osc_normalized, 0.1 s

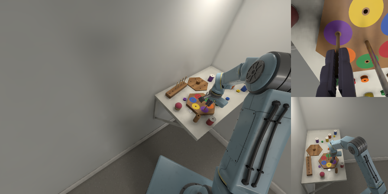R 575 43 83, 0 0 -100, 51 86 0, 4. Base. Camera 10 218 656, 59 28 -76, 43 -90 0

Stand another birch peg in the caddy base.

[0.000, 0.000, 0.000, 0.000, 0.000, 0.000, 0.46, 0.000, 0.000, 0.000]
